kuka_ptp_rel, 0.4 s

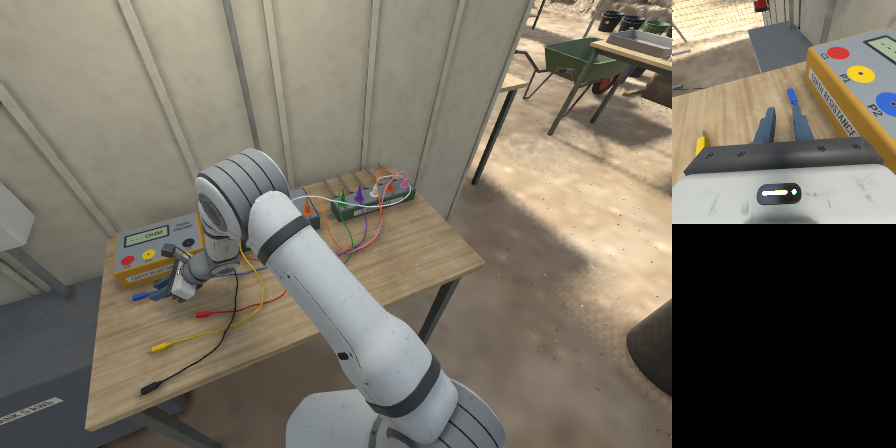R joints -42 55 98 112 45 29, 461 562 46, -3 86 -50, 100 4 1, 24. Torso joints 500. Base. Camera 4 143 732, 69 -7 -72, -9 -100 0

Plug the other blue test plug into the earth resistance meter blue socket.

PTP_REL {A1 -2.80, A2 5.54, A3 -10.05, A4 -0.51, A5 -2.83, A6 4.97}
